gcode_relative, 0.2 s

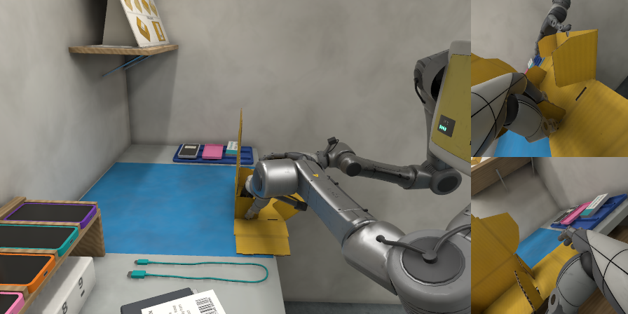R 479 -300 888, 69 64 -34, 69 -72 4, 104, tips 6 -39 115, 25 143 111, 6 143 112, -11 143 108. L 587 -57 871, 34 -23 -91, 12 97 -20, 0, tips 18 -45 133, 26 -59 136, 6 -58 135, -11 -57 131. Base. Camera 633 731 1316, -1 -94 -34, -100 0 3

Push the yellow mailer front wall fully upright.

T1 G91 G1 X7.0 Y4.1 Z-0.3 A0.1 B0.3 C-5.6 S103.7
T2 G91 G1 X0.1 Y0.9 Z0.0
